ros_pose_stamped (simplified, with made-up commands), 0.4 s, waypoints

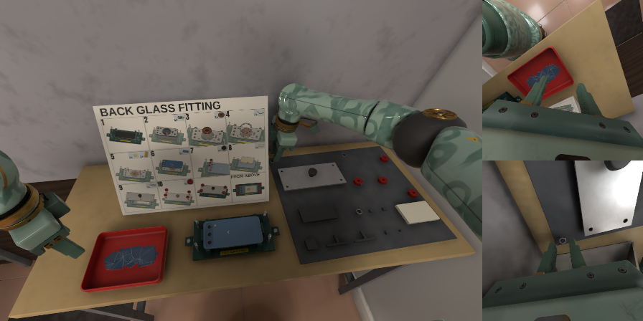R 609 -179 40, 0 12 -99, -100 1 0, 25. L 346 317 128, -1 0 -100, 71 71 -1, 56. Base. Head -7 49. Camera 153 -9 547, 66 -8 -75, -12 -99 0
right_pose: {position: {x: 0.6090, y: -0.1794, z: 0.0398}, orientation: {x: -0.702, y: 0.709, z: 0.041, w: 0.044}}
right_gripper: {position: 0.0246}
left_pose: {position: {x: 0.3460, y: 0.3169, z: 0.1284}, orientation: {x: -0.382, y: -0.924, z: 0.003, w: 0.006}}
left_gripper: {position: 0.0564}
base: {forward: 0.0000, left: 0.0000, turn_left: 0.000}
head: {pan: -0.119, tilt: 0.849}

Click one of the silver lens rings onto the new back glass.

right_pose: {position: {x: 0.6094, y: -0.1757, z: 0.0154}, orientation: {x: -0.702, y: 0.710, z: 0.041, w: 0.045}}
right_gripper: {position: 0.0206}
base: {forward: 0.0003, left: -0.0002, turn_left: 0.000}
